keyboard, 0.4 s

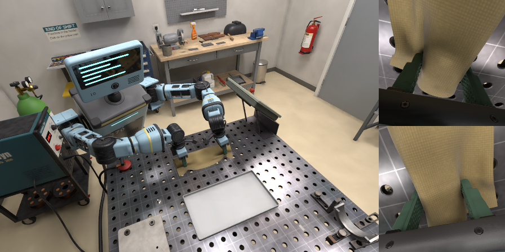R -94 791 680, 8 100 1, 32 -2 -95, 54. L 128 791 754, 19 98 6, -32 1 95, 54. Base. Camera 807, -5 63 78, 100 8 0

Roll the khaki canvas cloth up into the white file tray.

R> x5 L> x6
